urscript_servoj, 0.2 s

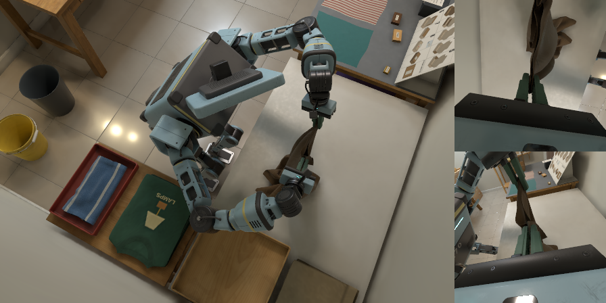R joints 127 45 -66 84 140 -73 131, 554 -129 326, -6 90 -43, 100 7 0, 5. L joints 157 18 -86 79 -69 91 -30, 539 25 343, 25 -21 -95, -96 7 -27, 8. Torso joints 298. Base. Camera 556 -629 1543, -21 31 -93, 88 47 -4
servoj([2.2236, 0.7877, -1.1554, 1.4694, 2.4377, -1.2823, 2.2795]) # right
rq_move(244) # right
servoj([2.7352, 0.3091, -1.5022, 1.3874, -1.2068, 1.5928, -0.5150]) # left
rq_move(236) # left
set_torso([0.298])
set_base([0.000, 0.000, 0.0000])

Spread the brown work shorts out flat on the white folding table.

servoj([2.2084, 0.7960, -1.1640, 1.4919, 2.4192, -1.2417, 2.2861]) # right
rq_move(245) # right
servoj([2.7593, 0.3003, -1.5136, 1.4115, -1.2940, 1.6264, -0.4641]) # left
rq_move(255) # left
